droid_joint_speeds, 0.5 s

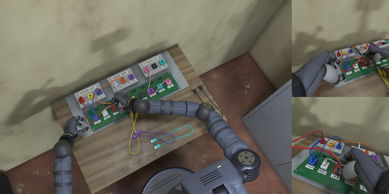R joints 61 9 -70 78 30 -57 77, 637 110 57, 6 46 -88, 100 -1 6, 2, tips 15 35 124, 16 60 125, 7 45 63, -10 43 56, -21 42 51. L joints 46 63 -38 98 83 -56 34, 588 284 155, 0 -56 -83, -100 0 -1, 14, tips 15 -27 124, 15 -67 125, 7 -44 74, -10 -40 66, -21 -39 59. Torso joints 662. Base. Camera 152 223 1489, 30 -19 -94, -47 -88 3

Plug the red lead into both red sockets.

[-0.01, 0.00, 0.00, -0.01, 0.00, 0.01, 0.00, 1.00, 0.000, 0.000, 0.000, 0.000, 0.000, 0.000, 0.000, 0.000, 0.000, 0.000, 0.000, 0.000, 0.000, 0.000, 0.000, 0.00, 0.00, 0.00, -0.01, 0.00, 0.00, 0.00, 0.86, 0.000, 0.000, 0.000, 0.000, 0.000, 0.000, 0.000, 0.000, 0.000, 0.000, 0.000, 0.000, 0.000, 0.000, 0.000, 0.000, 0.000, 0.000, 0.000]
